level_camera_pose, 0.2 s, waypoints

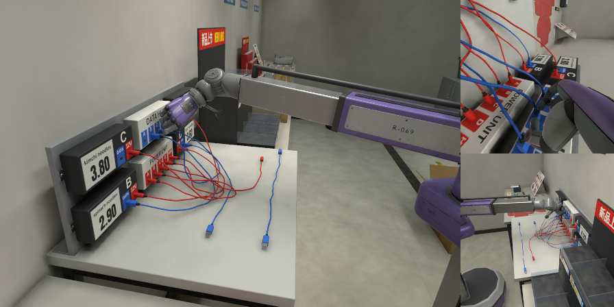R -205 323 936, -74 63 25, -24 9 -97, 1, tips 19 31 105, 18 63 103, 7 32 70, -7 29 64, -17 31 56. Base. Camera 1354, 1 39 92, 100 -2 0
R449581484426563525476509403001t500500500i500500500m500500500r500500500l500500500 B500500500

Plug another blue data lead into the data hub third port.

R449580484426563525476509403002t500499499i500501500m500500503r499500503l500500502
